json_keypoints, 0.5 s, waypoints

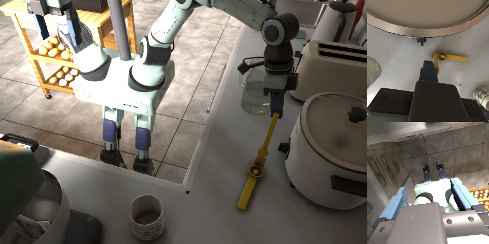R 295 37 1247, 0 0 -100, 0 -100 0, 94. L 249 641 1105, 17 21 -96, 97 -20 13, 0. Camera 862 561 1610, -69 -21 -70, -30 95 2
{"right": {"points": [294.7, 37.5, 1367.1, 294.7, 94.3, 1247.0, 294.8, -19.7, 1247.2]}, "left": {"points": [228.6, 615.7, 1220.3, 259.0, 639.2, 1106.2, 239.6, 643.2, 1103.6]}}

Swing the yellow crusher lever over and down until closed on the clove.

{"right": {"points": [294.7, 36.6, 1367.1, 294.7, 93.6, 1247.1, 294.7, -20.4, 1247.0]}, "left": {"points": [341.9, 588.8, 1210.3, 372.4, 612.3, 1096.2, 353.0, 616.3, 1093.6]}}
